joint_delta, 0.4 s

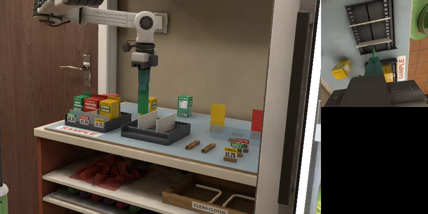R joints -63 81 100 116 -77 -85 35, 695 25 171, 0 0 -100, -100 -1 0, 3. Torso joints 558. Base. Camera -579 -747 436, 85 47 -22, 49 -87 4

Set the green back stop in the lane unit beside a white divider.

R499468535478543522510497 B500500500
